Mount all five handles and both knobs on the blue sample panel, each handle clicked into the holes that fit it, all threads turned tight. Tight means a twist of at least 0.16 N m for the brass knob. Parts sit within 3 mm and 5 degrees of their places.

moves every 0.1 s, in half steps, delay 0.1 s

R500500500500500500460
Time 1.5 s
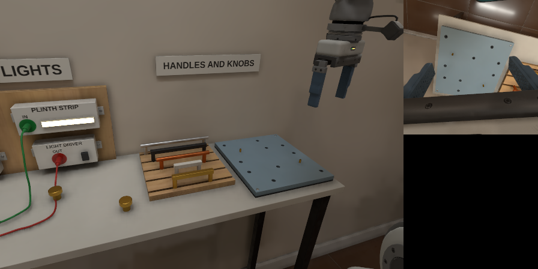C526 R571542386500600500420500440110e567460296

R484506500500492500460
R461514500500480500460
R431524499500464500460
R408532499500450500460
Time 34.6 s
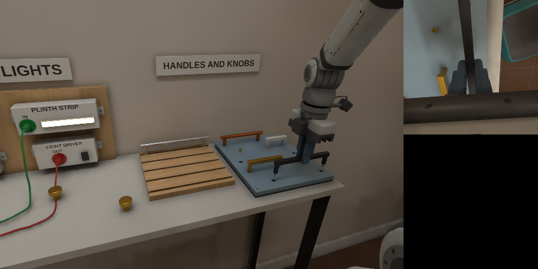C526 R569587393500600501533501406011e567465324

R498508499
R498516499500502500500
R498520499
R500516500
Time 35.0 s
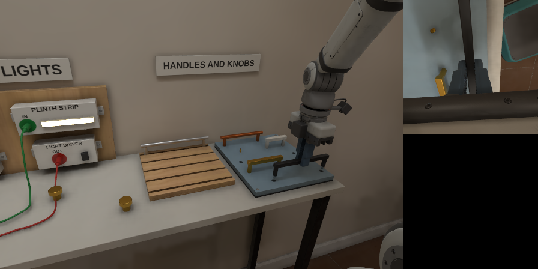C526 R568589393500600501532501405011e567466325

R501514498
R500512500
R500510500
hold
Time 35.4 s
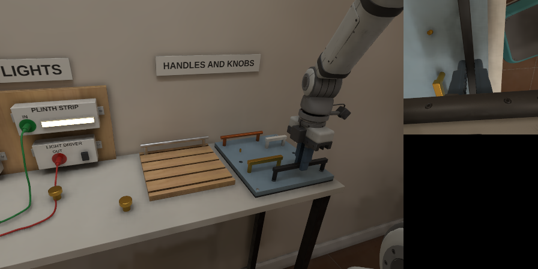C526 R568592393500600501532501405011e568467328

hold
hold
R500504500
R500508500
R500512500
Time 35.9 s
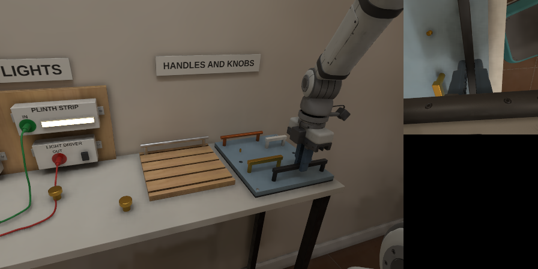C526 R568593393500600500532500405011e568467328

R501514498
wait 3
R500516500
hold
hold
R501518498
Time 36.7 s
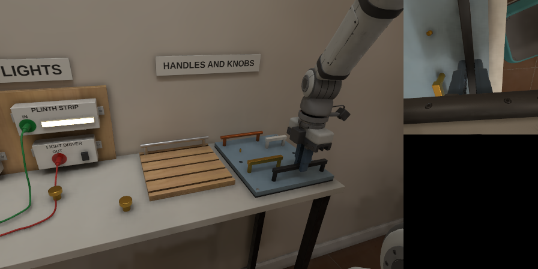C526 R568593393499600501532501405011e568467329

hold
hold
R501510498
R501504498
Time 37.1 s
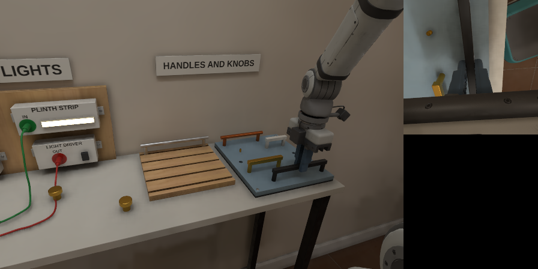C526 R568593393499600501532501405011e568467329

R501498498
R501492498
hold
hold
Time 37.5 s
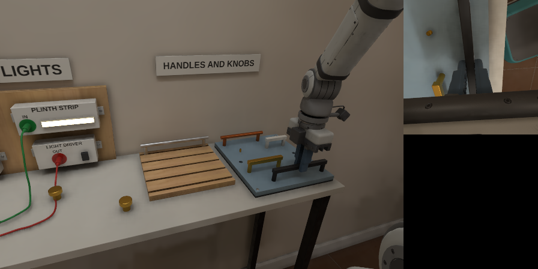C526 R568593393499600501532501405011e568467328

R501496498500500500510
R501498498
hold
hold
hold
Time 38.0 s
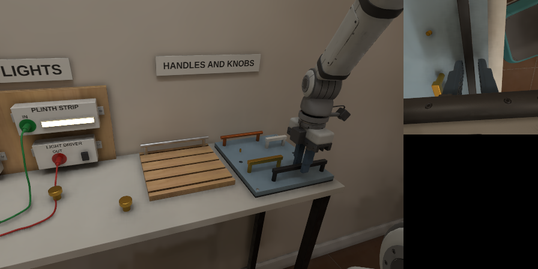C526 R568593393499600501532501405021e568467328

R500496500500500500511
R500474500
R495450504
R473436514503500499500
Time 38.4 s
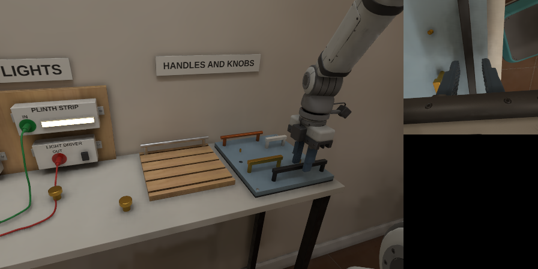C526 R568589393499600501532501405032e568466327

R448440525506500501500
R424460539508500502500
R410482547510500503500
R402494552510500503500
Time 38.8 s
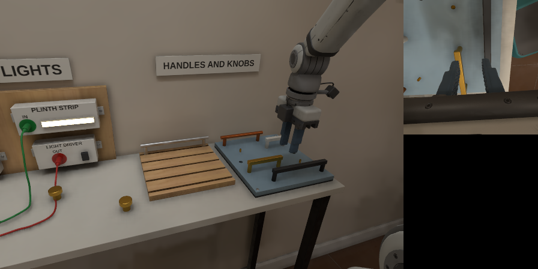C526 R557579398499600505532505405032e565464321

R402496552509500505500
R403496550509500505500
R403496550510500503500
R401496551511500504500
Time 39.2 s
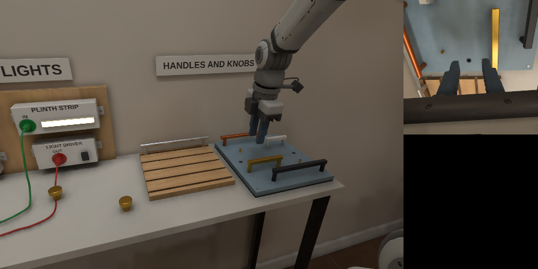C526 R536578409496599511532512406032e558467327

R401496551511500504500
R402496552511498504500
R403494550510498503500
R407494548509500505500
